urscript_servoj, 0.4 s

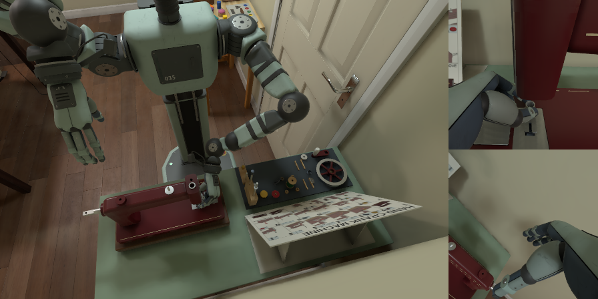R joints 161 38 65 111 78 -24 -21, 437 -186 478, 0 0 -100, 100 0 0, 81, tips 13 -10 103, 18 89 104, 3 90 105, -11 90 102. L joints 80 22 48 111 -23 64 -23, 472 -32 75, 30 -70 -64, -93 -37 -2, 2, tips 13 -29 104, 13 -51 105, 6 -37 56, -8 -35 49. Torso joints 783. Base. Camera 750 -7 849, -52 13 -85, 24 97 0
servoj([2.8145, 0.6643, 1.1287, 1.9346, 1.3556, -0.4109, -0.3598]) # right
rq_move(0) # right
set_thumb([0.013, -0.010, 0.103]) # right
set_index([0.018, 0.089, 0.104]) # right
set_middle([0.003, 0.090, 0.105]) # right
set_ring([-0.011, 0.090, 0.102]) # right
servoj([1.3877, 0.3775, 0.8330, 1.9412, -0.4002, 1.1147, -0.4009]) # left
rq_move(249) # left
set_thumb([0.013, -0.029, 0.104]) # left
set_index([0.013, -0.051, 0.105]) # left
set_middle([0.006, -0.037, 0.056]) # left
set_ring([-0.008, -0.035, 0.049]) # left
set_torso([0.783])
set_base([0.000, 0.000, 0.0000])

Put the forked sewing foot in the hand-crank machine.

servoj([1.3865, 0.3753, 0.8317, 1.9392, -0.4006, 1.1146, -0.4008]) # left
rq_move(236) # left
set_thumb([0.014, -0.026, 0.105]) # left
set_index([0.013, -0.054, 0.106]) # left
set_middle([0.006, -0.037, 0.057]) # left
set_ring([-0.008, -0.036, 0.049]) # left
